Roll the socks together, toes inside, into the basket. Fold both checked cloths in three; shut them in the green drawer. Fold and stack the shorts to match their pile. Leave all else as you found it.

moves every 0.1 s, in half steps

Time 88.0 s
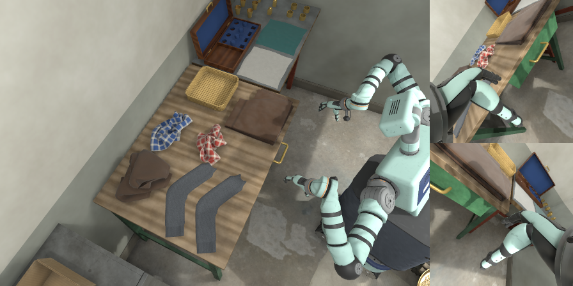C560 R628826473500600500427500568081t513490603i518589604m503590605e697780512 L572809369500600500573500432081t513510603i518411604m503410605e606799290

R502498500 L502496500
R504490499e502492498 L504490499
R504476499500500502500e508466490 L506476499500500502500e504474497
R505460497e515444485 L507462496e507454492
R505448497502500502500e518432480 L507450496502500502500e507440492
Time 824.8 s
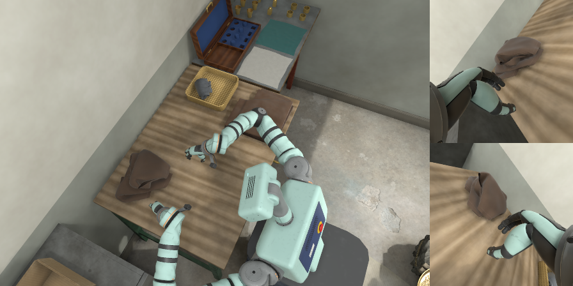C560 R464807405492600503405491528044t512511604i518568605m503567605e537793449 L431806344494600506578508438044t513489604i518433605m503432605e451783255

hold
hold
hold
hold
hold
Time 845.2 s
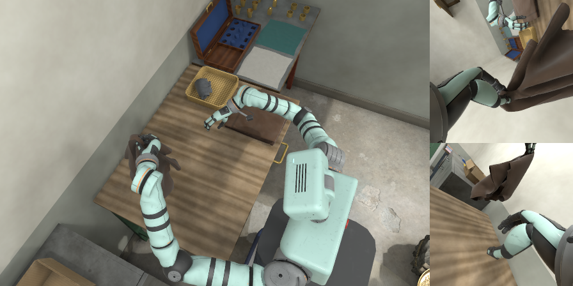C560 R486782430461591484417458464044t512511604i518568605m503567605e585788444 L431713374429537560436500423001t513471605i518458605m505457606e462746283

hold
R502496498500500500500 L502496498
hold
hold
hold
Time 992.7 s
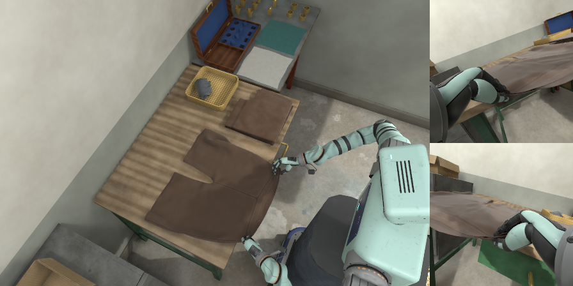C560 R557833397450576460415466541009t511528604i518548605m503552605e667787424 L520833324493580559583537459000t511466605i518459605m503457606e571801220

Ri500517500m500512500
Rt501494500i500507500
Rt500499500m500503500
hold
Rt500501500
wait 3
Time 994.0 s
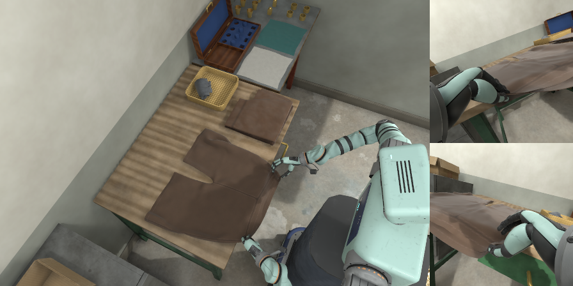C560 R559832397449576460416466541036t513515604i518564605m504564605e669787423 L520833324493580559583537459000t511466605i518459605m503457606e571801220

R514492499
R508494498
hold
hold
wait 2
R502496500
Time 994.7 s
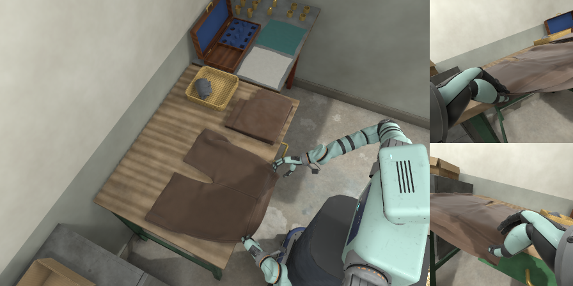C560 R561832397449576460416466541036t513515604i518564605m504564605e670786423 L520833324493580559583537459000t511466605i518459605m503457606e571801220

R500496502
hold
hold
hold
R502486502501502496500
R503472504504504491500
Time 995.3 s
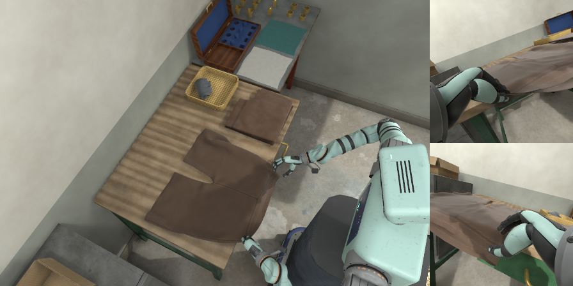C560 R561831398450577460415467542036t513515604i518564605m504564605e670785424 L521833324493580559583537459000t511466605i518459605m503457606e571801220

R501458506507504486500
R502450508510504479500e470436553
R500444508512504477500e461430555
R495442507512504477500e457436546
R489442506510502479500e451442539
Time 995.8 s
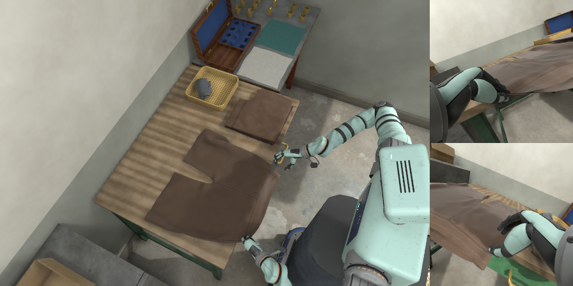C560 R560818401463588470412478543036t513515604i518564605m504564605e662769437 L520833324493580559583537459000t511466605i518459605m503457606e571801221

R483440506510498481500
R475440507510496481500
R468440511508496482500
R462442512508496482500
R460444513508496482500
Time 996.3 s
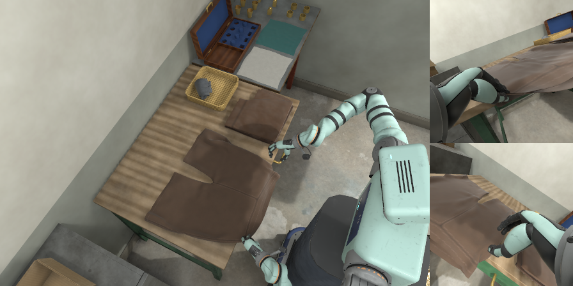C560 R553803404480596478409490539036t513515604i518564605m504564605e646756444 L521833324493580559583537459000t511466605i518459605m503457606e571801220

R458446513508496482500
R458448515508496482500
R458450513509494484500
R456454513511492483500
R454456514511492483500
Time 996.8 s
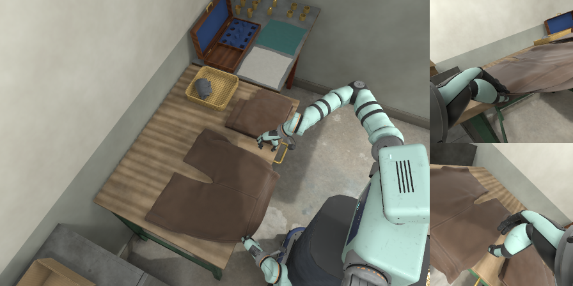C560 R541790409498599486406503534036t513515604i518564605m504564605e629748445 L521833324493580559583537459000t511466605i518459605m503457606e571801220

R454458514511492485500
R453462512509494486500
R455468511508494488500
R465474509508494490500
R475482505507496492500
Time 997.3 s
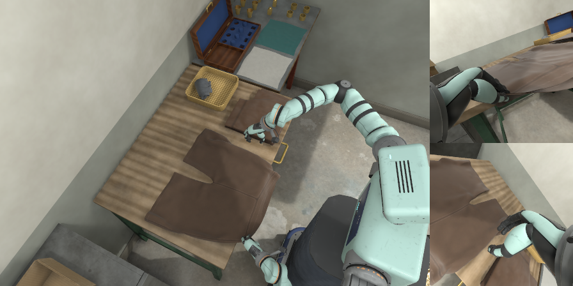C560 R529781412512599495405513528036t513515604i518564605m504564605e613742441 L520833324493580559583537459000t511466605i518459605m503457606e571801220

R488490502
R498494500
hold
hold
R498500511500496500500
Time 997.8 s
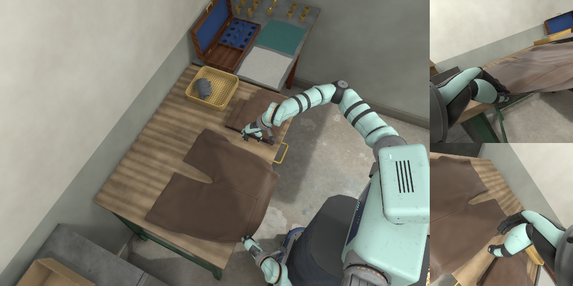C560 R527780413513599496405514527036t513515604i518564605m504564605e610742441 L521833324493580559583537459000t511466605i518459605m503457606e571801220

R495504524500494502500
R491508537500492502500
R489510545500488502500
R486512550500486502500
R485514554501486504500
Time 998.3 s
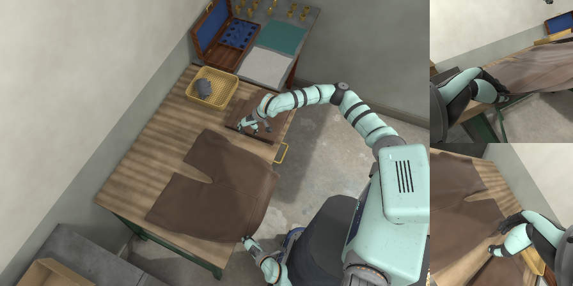C560 R523784425513599497402513517036t513515604i518564605m504564605e612745441 L520833324493580559583537459000t511466605i518459605m503457606e571801220

R483516555503486504500
R483518555503486504500
R483518555501486504500
R483518553501488504500
R482520551500488502500
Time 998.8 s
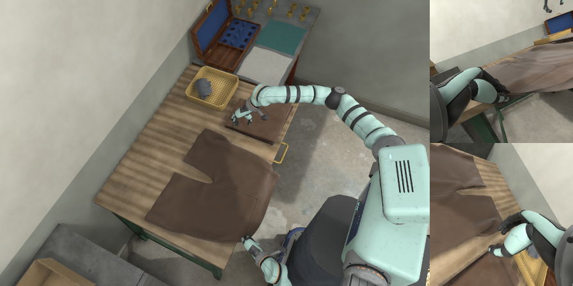C560 R518790441510599499401510504036t513515604i518564605m504564605e610750439 L520833324493580559583537459000t511466605i518459605m503457606e571801220

R482522551502488502500
R484522548503488504500
R484520542501490504500
R489516533500492502500
R492510522502494502500
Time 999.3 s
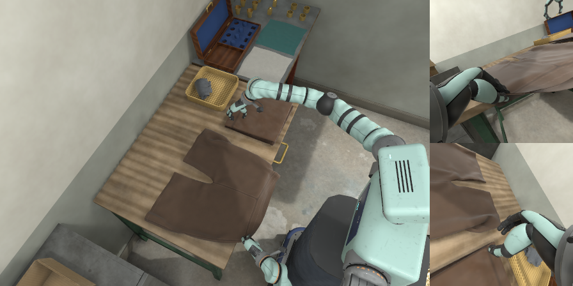C560 R513796453509600500401509494036t513515604i518564605m504564605e602753435 L520833324493580559583537459000t511466605i518459605m503457606e571801220

R496504511
R500498502
hold
hold
R495502495501504504500t500502500i500498500m500497500
